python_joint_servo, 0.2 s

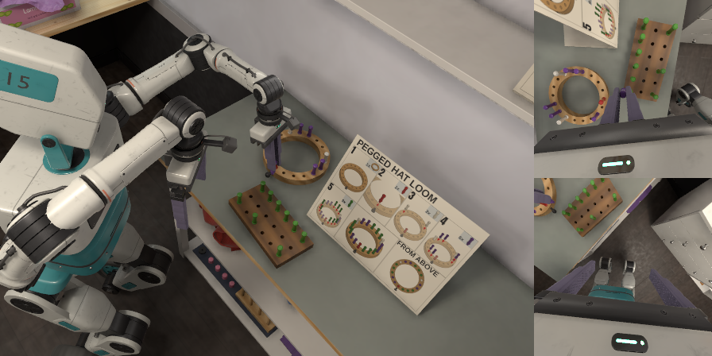R joints 149 10 -112 77 -32 98 -120, 371 -25 316, 0 0 -100, 0 -100 0, 128. L joints 113 49 -95 90 102 -92 17, 523 260 152, 16 -8 -98, -42 -91 0, 14. Torso joints 211. Base. Camera 590 -592 1178, -6 61 -79, 98 19 8
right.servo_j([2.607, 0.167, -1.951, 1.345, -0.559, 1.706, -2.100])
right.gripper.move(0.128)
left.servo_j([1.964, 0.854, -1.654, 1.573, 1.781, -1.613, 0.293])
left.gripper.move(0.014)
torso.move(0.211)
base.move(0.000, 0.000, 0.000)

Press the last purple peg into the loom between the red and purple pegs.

right.servo_j([2.607, 0.168, -1.952, 1.350, -0.560, 1.703, -2.099])
left.servo_j([1.974, 0.971, -1.675, 1.593, 1.770, -1.621, 0.182])
left.gripper.move(0.000)
torso.move(0.212)
